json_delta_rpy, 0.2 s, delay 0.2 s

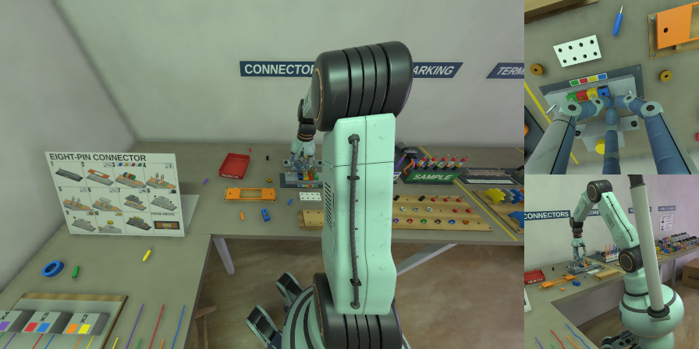R 321 -347 98, -1 1 -100, 100 2 -1, 9, tips 0 -12 147, 11 6 146, -11 6 146. Base. Head -45 45. Camera 40 153 609, 50 -50 -71, -70 -71 0

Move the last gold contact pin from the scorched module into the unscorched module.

{"arm": {"position": {"x": 0.4, "y": -2.5, "z": 0.2}, "rotation": {"roll": -0.4, "pitch": 0.0, "yaw": -0.2}}}
